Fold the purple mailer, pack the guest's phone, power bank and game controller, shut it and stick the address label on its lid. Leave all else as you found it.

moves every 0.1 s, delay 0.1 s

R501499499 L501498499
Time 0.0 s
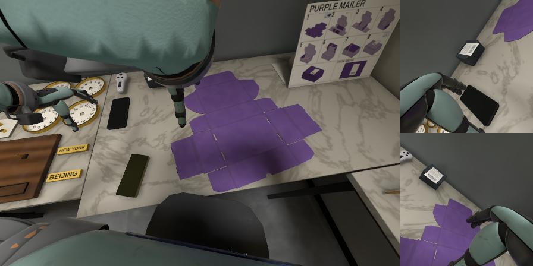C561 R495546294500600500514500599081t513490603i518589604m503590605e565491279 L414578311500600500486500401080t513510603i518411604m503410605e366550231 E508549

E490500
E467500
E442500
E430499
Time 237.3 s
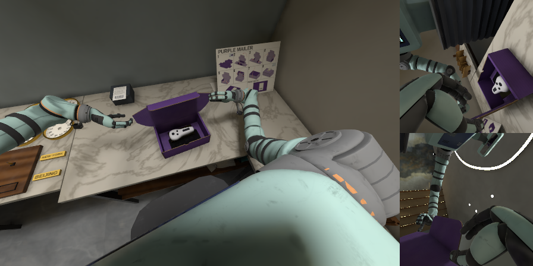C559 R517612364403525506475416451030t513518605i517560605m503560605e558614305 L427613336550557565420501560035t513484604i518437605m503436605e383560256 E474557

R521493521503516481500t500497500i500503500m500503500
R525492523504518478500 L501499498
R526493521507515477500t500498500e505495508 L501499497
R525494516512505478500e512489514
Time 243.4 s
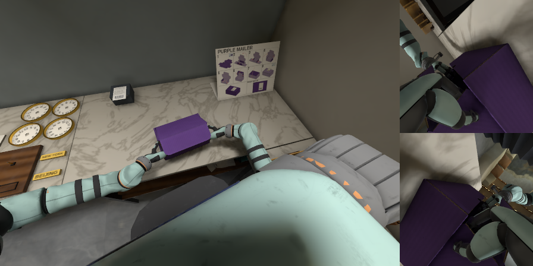C559 R510642345438526574426512434001t515530604i522545605m503543604e574623260 L458642323489525596401488492003t511472605i517456606m503457603e388587246 E474557

Rt499500500i499502500m500503501 Lt501498499
Li500496500
Ri499502500m500503500 Li501496499
Lt501497499
Rt500497500i501503500m500503500 Lt501499499i501497497m500498500
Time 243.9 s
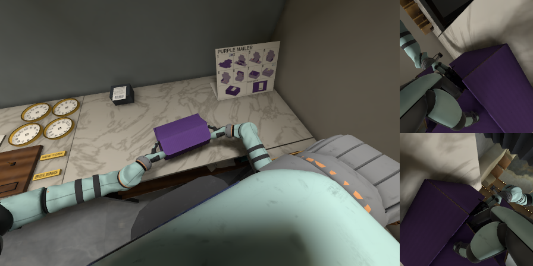C559 R510642345438526574426512433004t515530604i522547605m503546604e574623260 L458642323489525596401488492005t512473604i517454607m503456603e388586246 E474557

Rm500503500 Lt501500499i500498499m500497500
R501498499t501496500i501503500m500504500 Lt501502499i499498500m500496500
Rt500495500i498504500m500505500 L500498499t501504500i499494501m500494501
Rt499496500i497504500m500505501 Lt501505501i500494501m500493502
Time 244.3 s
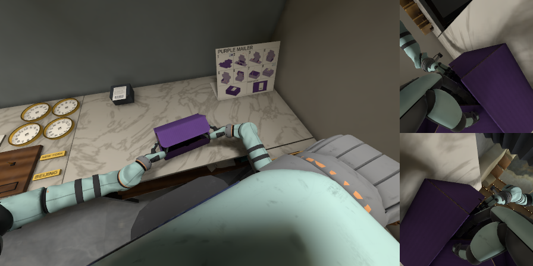C559 R510642345438526574426512433011t515526604i523550605m503550604e574623260 L458642323489525596401488492009t512474603i517451605m503453603e388586246 E474557

R501499500t498496500i497506500m500506501 L500499499t500505501i500493501m500492502
Rt498498501 Lt500503501
Ri498503501 Lt500501500m500496501
R502498498m500502500 L500498497500501500500
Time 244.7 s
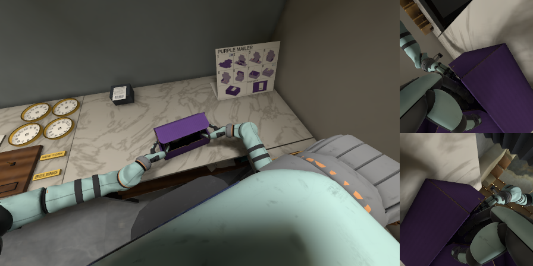C559 R510642346438526574426512433021t513522604i519556605m503556605e574623260 L458642323489525596401488492021t513478604i517444606m503445605e388586246 E474557

R508494492500499499500i499501500 L499494489499502501500m500498500
R514491486500497499500t500499500 L499491480499503501500t500501500i500499500
R517490484500496499500 L500490477499504501500
R516491485500496498500 L500490479499504501500
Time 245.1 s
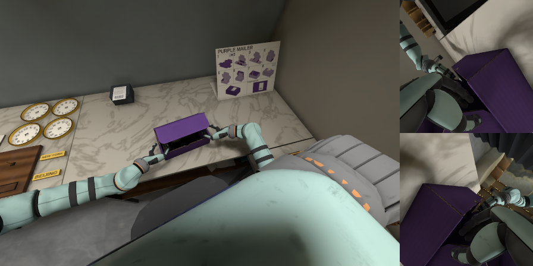C559 R515640342436527572428513431023t513522605i518557605m503557605e580621257 L457640317492527596401487496023t513478604i517443606m503443605e384583242 E474557

R509494491500497499500 L500494487
L500497496500501500500
hold
hold
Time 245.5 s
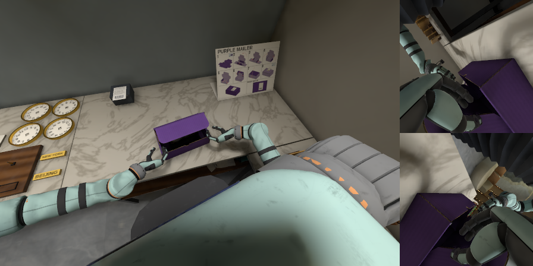C559 R518638339434528570431514429024t513521605i518557605m503557605e583620257 L457638313495527596401486499024t513479604i517443606m503443605e382581241 E474557

R500498499 L500499499
hold
R506493498 L506489493499498498500t500503500i500497499m500497500e499495503
R517484498 L516472483497494496500e498492505
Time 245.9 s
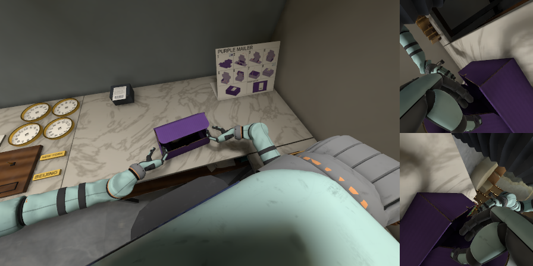C559 R518638339434528570431514429024t513521605i518557605m503557605e584619256 L458638312495528596401486499024t513479604i517442606m503443605e382581241 E474557

R524479498 L522464479496491494500t500505500i500495500m500495500e500496505
R526477498 L524464483495488492500
R519481499 L524468491494485490500t500505500i500495500m500495500
R508491499 L522473498493483488500t500504500
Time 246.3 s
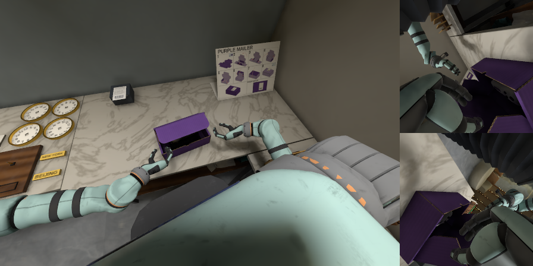C559 R528629338434528570431514429024t513521605i518557605m503557605e593615256 L466623305483536592401496484033t513483604i517438605m503438605e385583244 E474557

L520477504492481486500t500505500i500496500m500496500
L519481510491478485500t500504500i500496500m500496500e535536510
L517484515490476484500t500505500i500495500m500496500e543538510
L515487519489476483500t500504500m500496500
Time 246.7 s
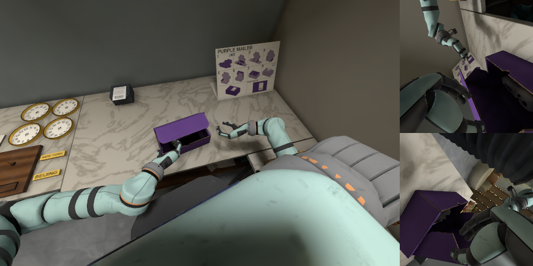C559 R529628338434528570431514429024t513521605i518557605m503557605e593615256 L475615308466553578412512454043t513488604i517433605m503433605e400598249 E474557

L513490521490475482500t500504500i500496500m500496500
L510491522490475482500t500504500i500497500m500496500
L507492522490475483500t500504500i500496500m500496500
L506493523490475483500e557516505
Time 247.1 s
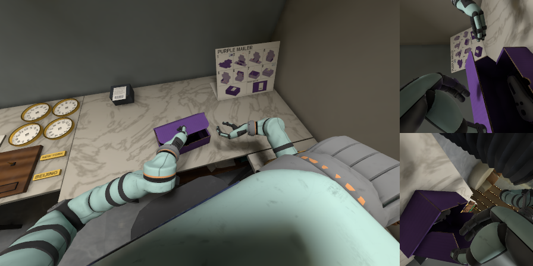C559 R529628338434528570431514429024t513521605i518557605m503557605e592615256 L480612317459575552441522422052t512493604i517428605m503428605e424612250 E474557

L504494523490475483500t500504500i500496500m500496500e554508508
L502495522490475483500e544498514
L501496522490475483500t500504500i500496500m500496500e532489520
L499495522490475483500e525485523
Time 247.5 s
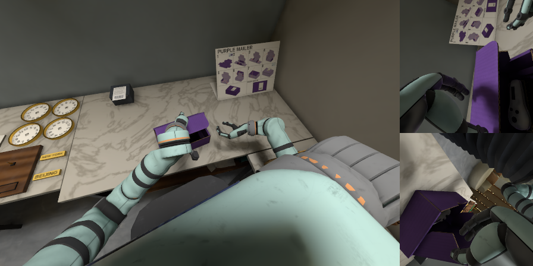C559 R529628338434528570431514429024t513521605i518557605m503557605e592615256 L482610326467592523480517404060t512497604i517424605m503424605e443612256 E474557

L499496516493480487500e509483523
L500498507497491494500e484482522
Le469478523
L498498499e465473524
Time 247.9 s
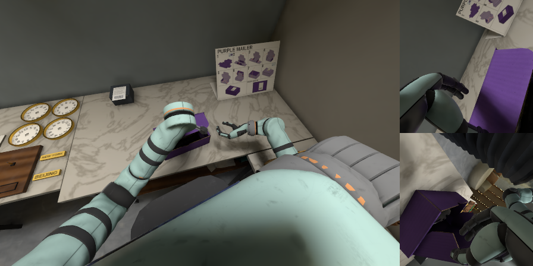C559 R528628338434528570431514429024t513521605i518557605m503557605e592615255 L482610331478597508504509400064t512499604i517422605m503422605e439603265 E474557

Le466467525
Le468461525
Le472455525
Le476449524
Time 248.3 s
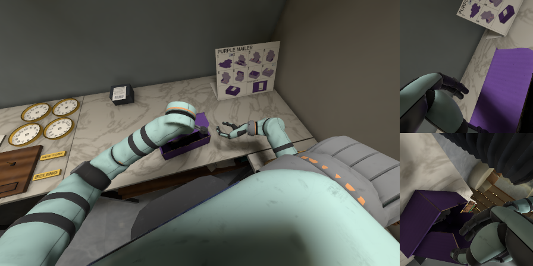C559 R529628338434528570431514429024t513521605i518557605m503557605e593615256 L482610331477597508504509401064t512499604i517422605m503422605e429592274 E474557

R500498499 L500498499e482444522
Le489441520
L498498500498497497500t500502500i500499500m500499500e495445516
L497497508494488491500
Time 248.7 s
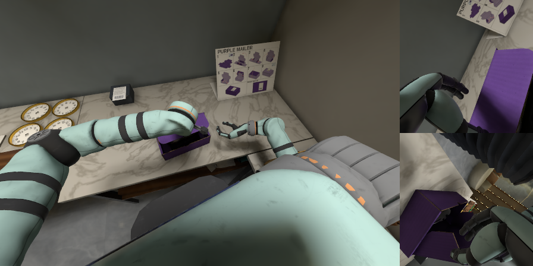C559 R529628338434528570431514429024t513521605i518557605m503557605e593615256 L482610331478597508505509401065t512499604i517422605m503422605e420562285 E474557

L497495515491480485500t500503500i500498500m500498500e504491503
L496495517489476483500i500498500m500498500
L496495515490478484500
L497497508495488491500
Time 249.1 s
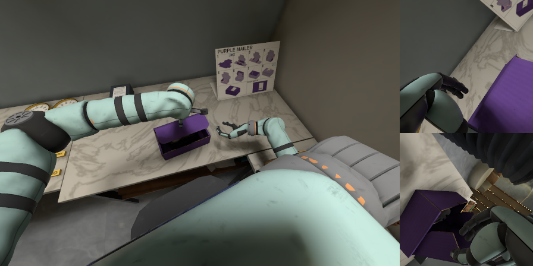C559 R529628338434528570431514429024t513521605i518557605m503557605e593615256 L482609337500600490535491407070t512502604i518420605m503420605e422560286 E474557

L498498501499497497500
hold
L500498498
L500500498
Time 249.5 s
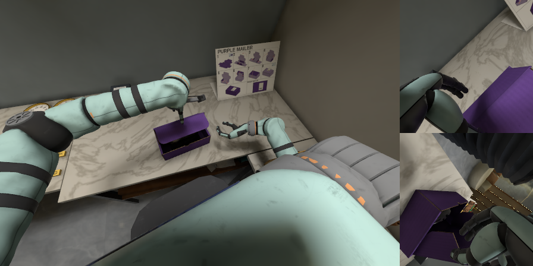C559 R529628338434528570431514429024t513521605i518557605m503557605e593615256 L481608338506599487540486410070t512502604i518419605m503419605e422560286 E474557

L500510498
L501519498501500501500
L502519495506500503500
L503516491510500504500
